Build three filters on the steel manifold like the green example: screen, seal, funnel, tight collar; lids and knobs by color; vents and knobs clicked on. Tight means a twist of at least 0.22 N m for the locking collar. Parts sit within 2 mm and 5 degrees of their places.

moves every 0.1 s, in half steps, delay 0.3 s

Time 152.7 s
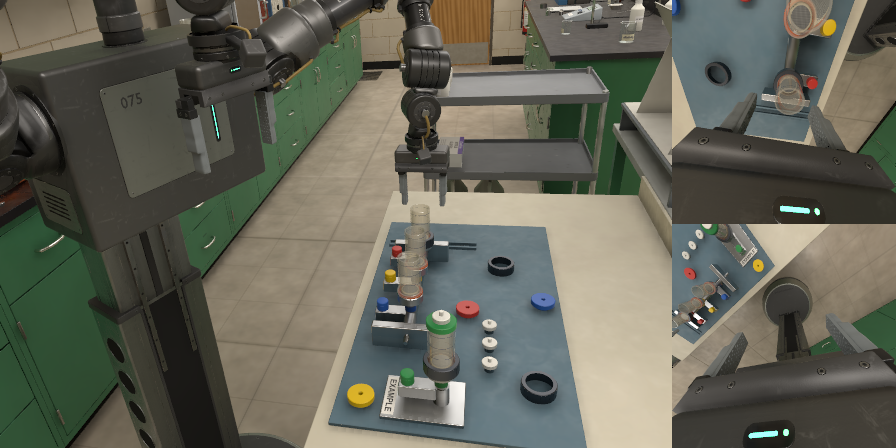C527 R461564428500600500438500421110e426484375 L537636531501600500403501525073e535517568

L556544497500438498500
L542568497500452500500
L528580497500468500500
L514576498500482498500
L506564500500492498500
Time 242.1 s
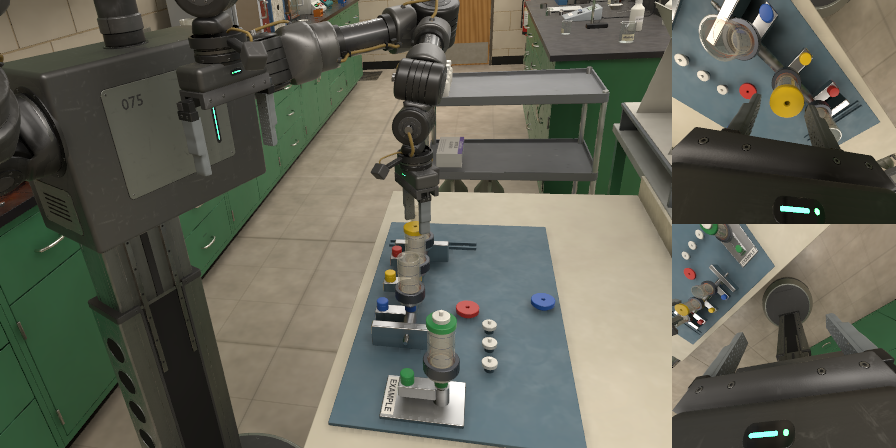C527 R461564428500600500438500421110e426485375 L530636504500600499469501595062e547544558

L567564451500480500500
L549588465500484498500
L532602477500490498500
L514608492
L506606498
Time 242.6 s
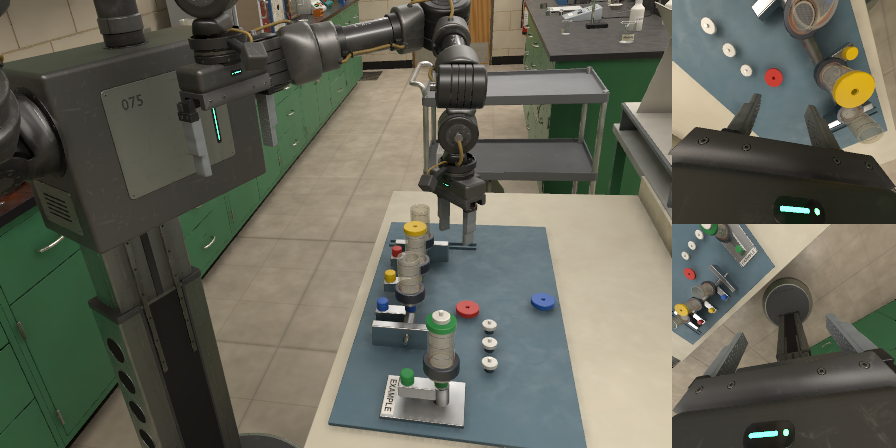C527 R461565428500600500438500421110e426485375 L549640491499600500451500587062e551545546

L500592500
L498574500e500540482
L498550500
L500530500
L498514502
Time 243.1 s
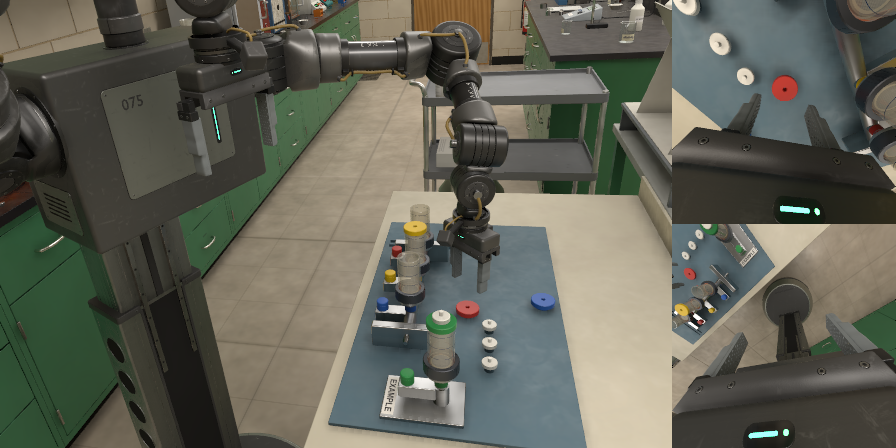C527 R461564428500600500438500421110e426485375 L553666488500600500447500585062e552560537

hold
hold
hold
L500510500
L500522500
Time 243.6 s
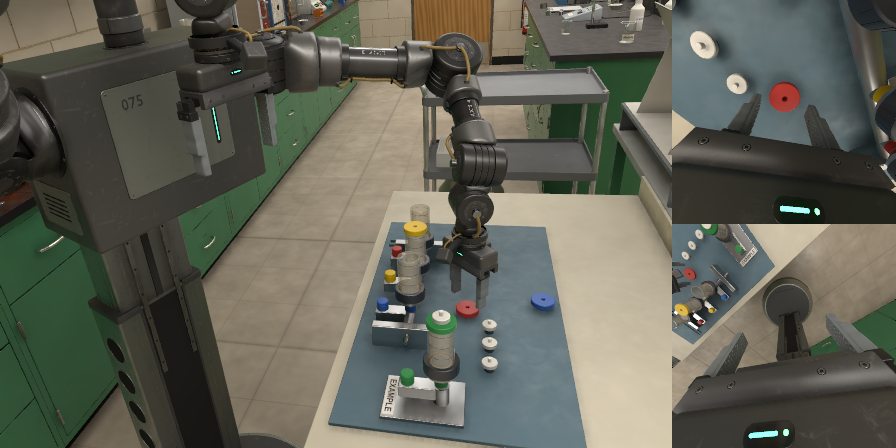C527 R461564428500600500438500421110e426485375 L553673488500600500448500585062e552564535

L500532500
L500534500
L500528500
L498518502
hold
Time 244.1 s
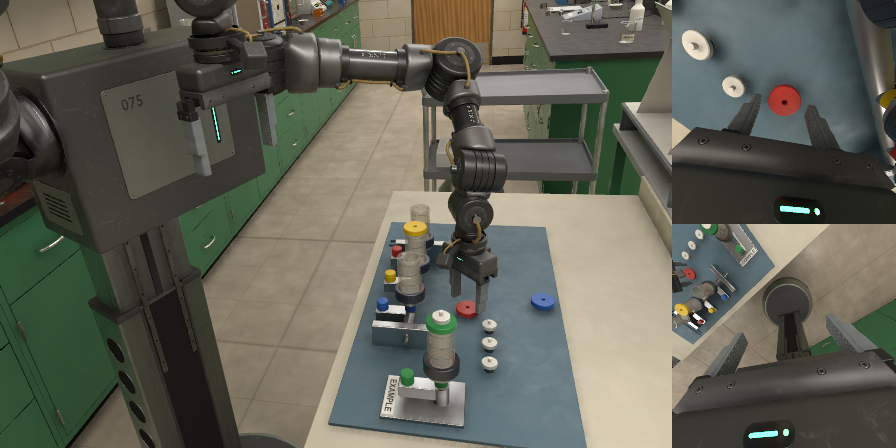C527 R461564428500600500438500421110e426485375 L553677488500600500447500585062e552567534

L498502500
hold
hold
L500500500500500500474
hold
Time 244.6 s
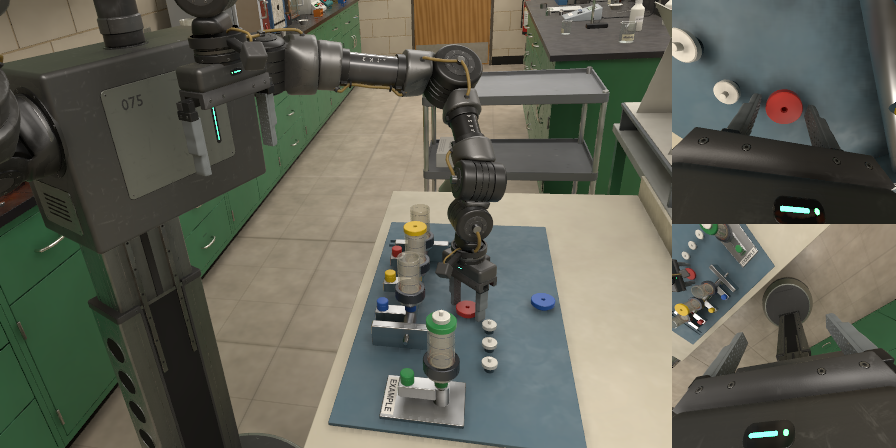C527 R461564428500600500438500421110e426485375 L553681488500600500448500585062e552569533

hold
L500500500500498500500
hold
L500498500500500500500
L500486500
L500468500
L500440500
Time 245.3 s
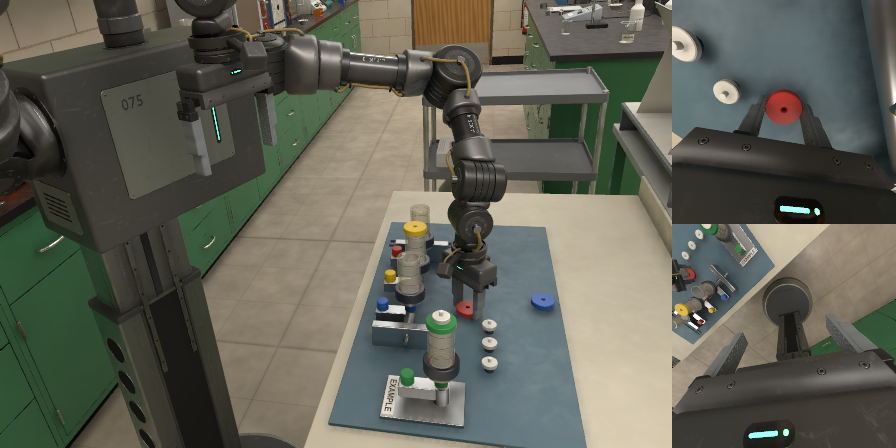C527 R461564428500600500438500421110e426485375 L553681488500600500447500585047e552569533

L498414504
L494400512
L488396524500498500500e497432544
Re502500500 L483402540e489438558
L477408554502496502500
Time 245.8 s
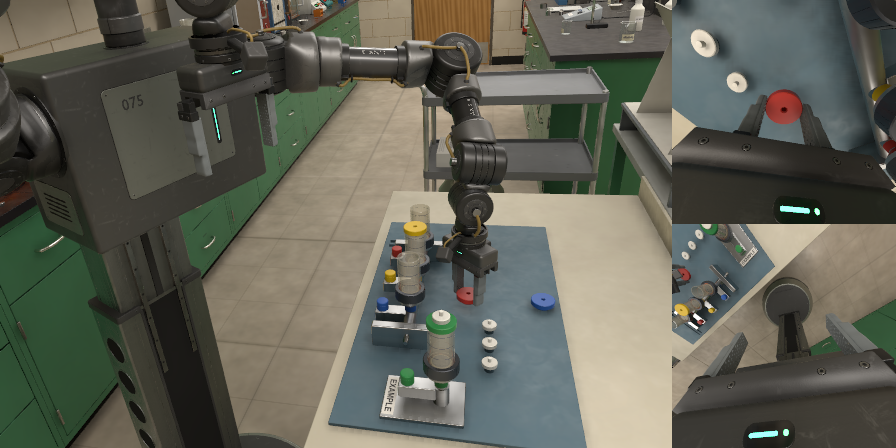C527 R462564428500600500438500421110e426485375 L553670488501600500447501585047e552562537

L471422569502496502500
L468432579500496500500
L462444589500494500500
L460450593502494502500
L462456591502494502500
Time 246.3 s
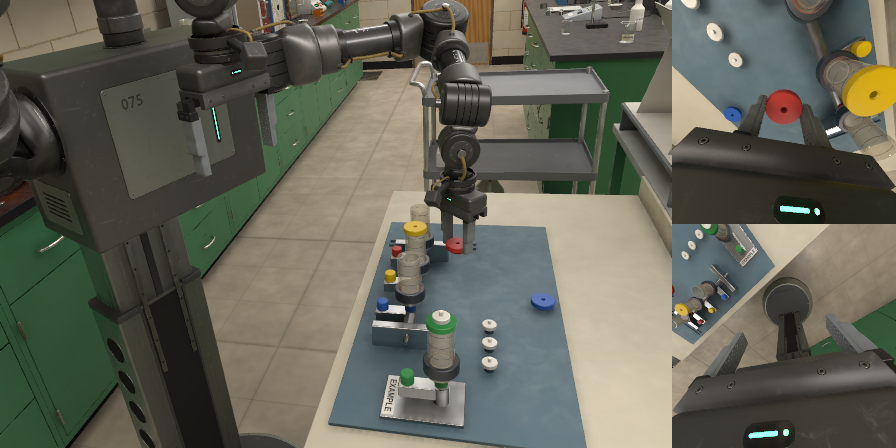C527 R461564428500600500438500421110e427485375 L548646499501600500445501584047e549548553

L464462587
L468480577502496500500
L473496561502496500500
L485508538
L492514518
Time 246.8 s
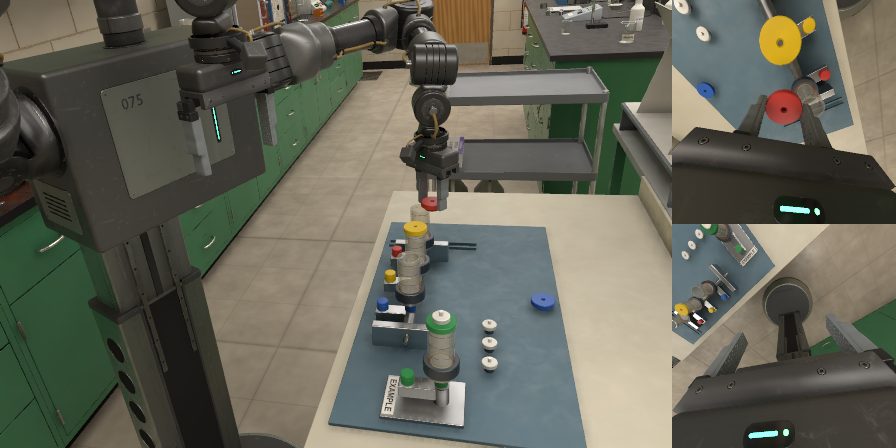C527 R461564428500600500438500421110e427485375 L539633522501600499442501581047e535548580

hold
L500504500
hold
hold
hold
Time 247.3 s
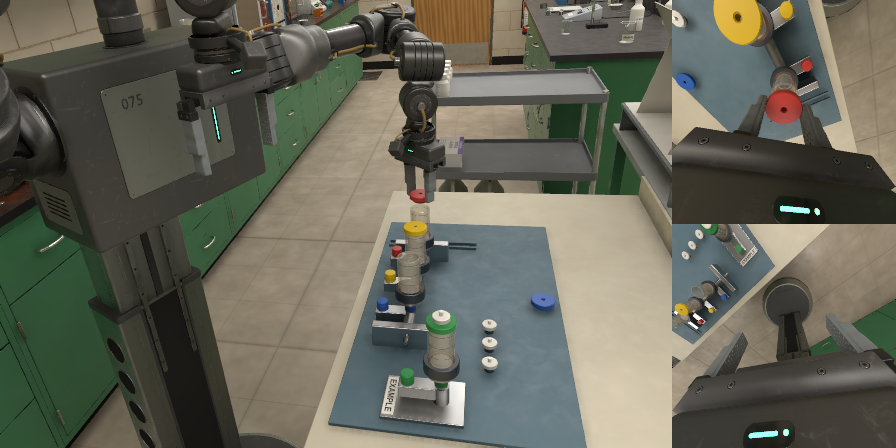C527 R461564428500600500438500421110e427485375 L535634531501600500440500580047e528552589

hold
hold
L498508498
L498516500
L498518500
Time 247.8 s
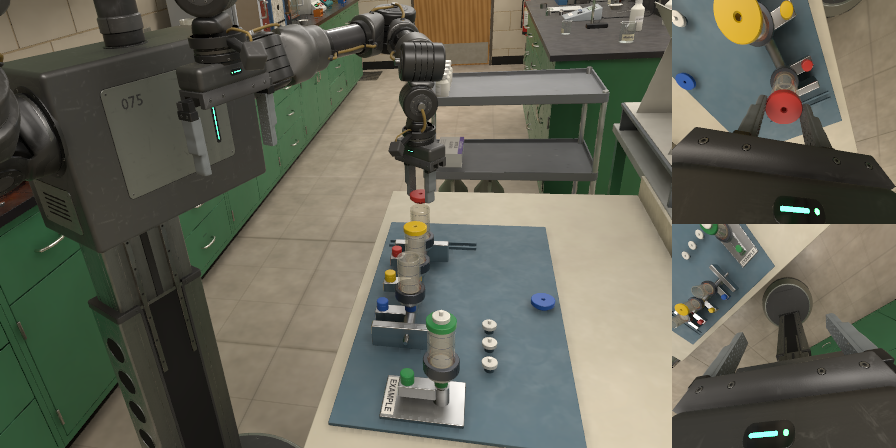C527 R461564428500600500438500421110e427485375 L535634531501600500440500580047e528552589

L498518500
L498516500
L498512500
L500512500
L500512500
